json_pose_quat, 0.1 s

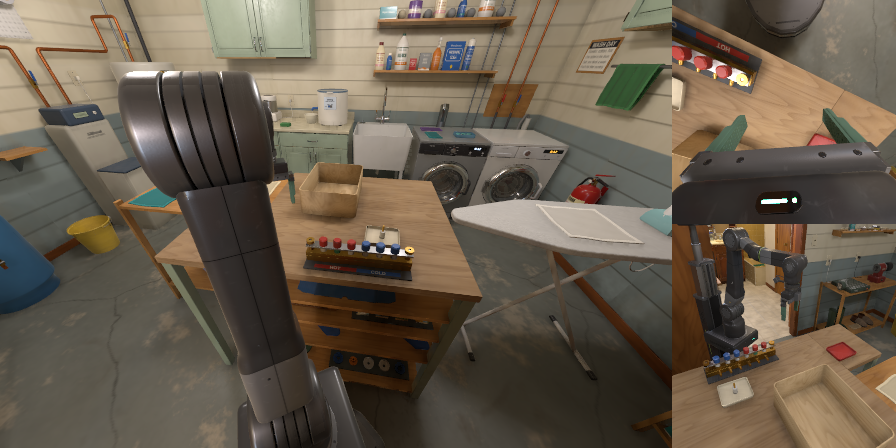R 517 -52 1082, 0 0 -100, 0 100 0, 110. Base. Camera -85 -29 1415, 76 -28 -58, -35 -94 0
{"arm": {"position": [0.517, -0.052, 1.082], "rotation": [0.001, 0.000, -1.000, 0.000], "gripper": 0.110}, "base": [0.000, 0.000, 0.000]}

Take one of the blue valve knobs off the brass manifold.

{"arm": {"position": [0.516, -0.053, 1.082], "rotation": [0.000, 0.000, -1.000, 0.000]}, "base": [0.030, 0.022, -0.060]}
